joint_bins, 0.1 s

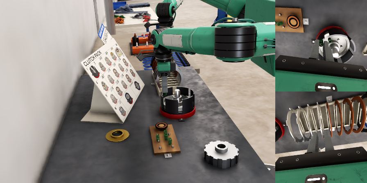R joints 121 49 -120 117 -74 76 -118, 504 -232 1047, -1 1 -100, -1 -100 -1, 16. L joints 99 33 -102 103 -84 82 -118, 564 113 994, 0 0 -100, -14 -99 0, 11. Torso joints 643. Camera 699 1196 1450, -2 -92 -39, -100 5 -7

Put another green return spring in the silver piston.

128 128 128 128 128 128 128 38 127 120 130 128 128 128 134 0 128
